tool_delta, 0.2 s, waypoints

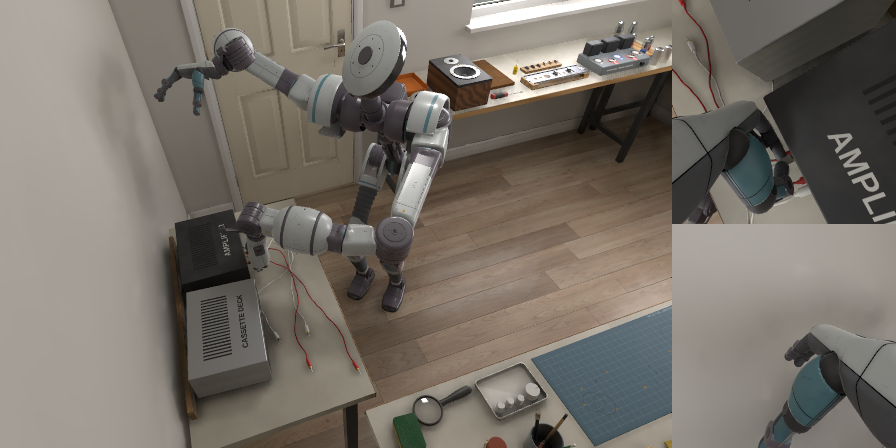R -536 724 1313, -42 65 -63, -89 -19 40, 119, tips 21 -14 152, 30 130 154, 6 130 155. L -336 1211 1084, -24 71 66, -31 -70 64, 0, tips 24 -45 132, 27 -69 135, 8 -56 79. Base. Camera 1277, -3 70 71, 100 4 0

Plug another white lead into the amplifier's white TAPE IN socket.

R500500500 L502500500500500500501t504481491i505522485m500500500 B500500500
